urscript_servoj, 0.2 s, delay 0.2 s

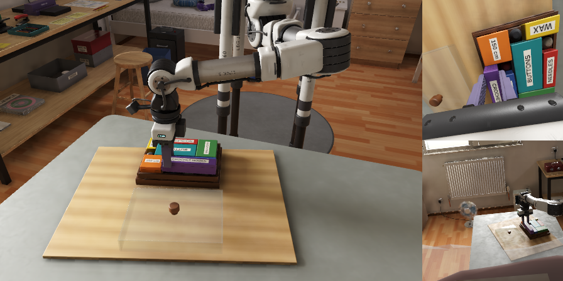R joints -33 100 96 110 82 81 4, 675 -181 84, -1 -2 -100, -99 -17 1, 26. Torso joints 599. Base. Camera 1329 92 613, -80 -20 -56, -24 97 1
servoj([-0.5674, 1.7381, 1.6697, 1.9166, 1.4321, 1.4054, 0.0726])
rq_move(195)
set_torso([0.599])
set_base([0.000, 0.000, 0.0000])

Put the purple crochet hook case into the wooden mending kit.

servoj([-0.5565, 1.7159, 1.7038, 1.9183, 1.4654, 1.3817, 0.0601])
rq_move(220)
